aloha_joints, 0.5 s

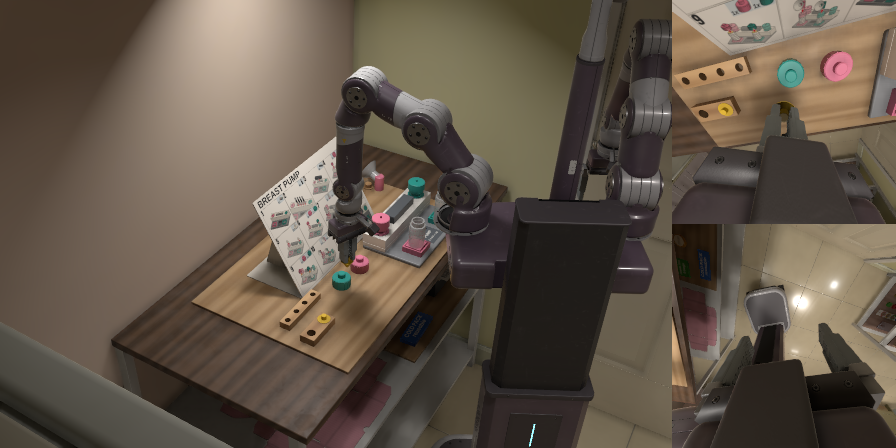R joints 3 14 1 147 0 18 -3, 288 -198 1140, 0 0 -100, 0 -100 0, 94. L joints 65 40 19 119 2 1 -29, 186 462 988, 0 0 -100, 61 -79 0, 13. Torso joints 888. Base. Camera -1429 407 2250, 81 4 -58, 5 -100 0
[1.138, 0.707, 0.336, 2.076, 0.031, 0.016, -0.508, 0.14, 0.045, 0.239, 0.018, 2.571, -0.001, 0.314, -0.044, 1.00, 0.888, 0.000, 0.000, 0.000]

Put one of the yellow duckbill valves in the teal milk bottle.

[0.738, 0.756, 0.130, 2.181, -0.010, 0.067, -0.134, 0.11, 0.047, 0.218, 0.080, 2.540, 0.003, 0.305, -0.049, 1.00, 0.891, 0.000, 0.000, 0.000]
